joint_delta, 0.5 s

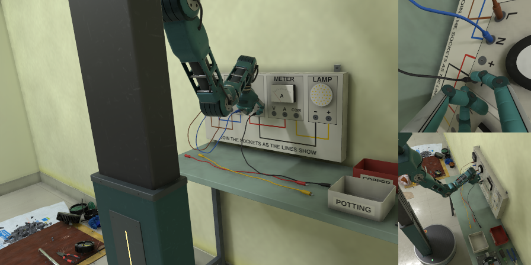R joints -8 24 94 15 -111 18, 606 108 1042, 69 14 -71, 72 -22 66, 32, tips 0 30 107, 19 11 153, -19 11 153. Torso joints 824. Base. Camera -594 -620 1357, 73 63 -26, 63 -77 -9

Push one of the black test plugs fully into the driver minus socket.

R500499501500499500499t500500500i500499499m500500500 B500500500
